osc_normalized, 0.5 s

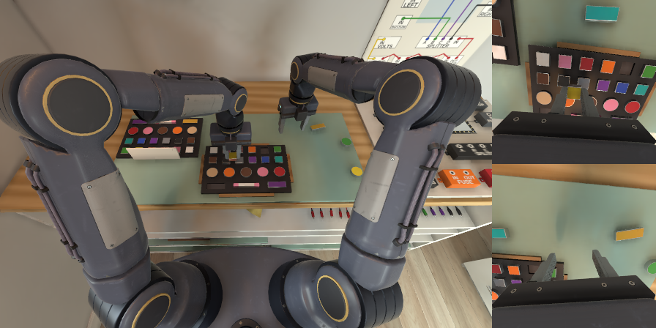R 554 -168 61, 0 0 -100, 17 -99 0, 68. L 440 35 66, 0 0 -100, 3 -100 0, 25. Base. Head -1 56. Camera 44 -1 610, 55 -1 -83, -1 -100 0

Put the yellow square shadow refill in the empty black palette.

[0.233, -0.591, -0.067, -0.001, 0.004, 0.091, -0.24, 0.261, -0.574, -0.080, -0.007, 0.008, -0.027, 0.67, 0.000, 0.000, 0.000, 0.000, 0.000]
